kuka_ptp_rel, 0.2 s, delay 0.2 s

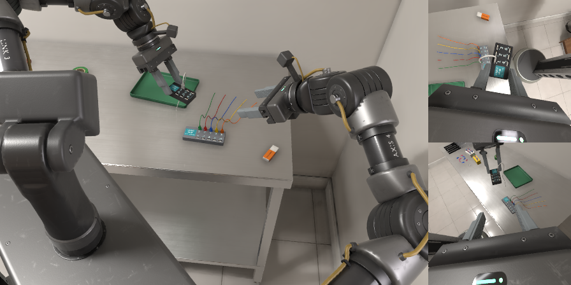R joints 93 5 -68 79 -62 22 -114, 517 151 1151, -18 79 -58, 96 27 8, 65. L joints -19 117 19 114 -44 37 -109, 452 388 1085, 16 -50 -85, -95 -31 0, 39. Torso joints 712. Camera 32 -301 1741, 43 52 -74, 78 -63 1

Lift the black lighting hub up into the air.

R: PTP_REL {A1 1.23, A2 -4.25, A3 -2.52, A4 -4.54, A5 -0.45, A6 0.08, A7 0.32}
R: GRIP(62.1)
L: PTP_REL {A1 -3.89, A2 3.44, A3 3.07, A4 -0.10, A5 3.53, A6 -1.21, A7 3.14}
L: GRIP(29.4)
